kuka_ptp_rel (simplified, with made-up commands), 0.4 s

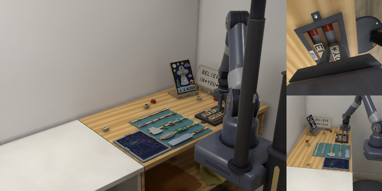R joints 42 45 99 0 36 -133, 365 -276 34, 0 0 -100, -100 0 0, 29. Torso joints 516. Base. Camera -676 1090 844, 72 -57 -39, -62 -78 -1

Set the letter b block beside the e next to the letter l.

PTP_REL {A1 0.07, A2 -0.77, A3 0.10, A4 0.00, A5 0.67, A6 -0.06}
GRIP(43.0)
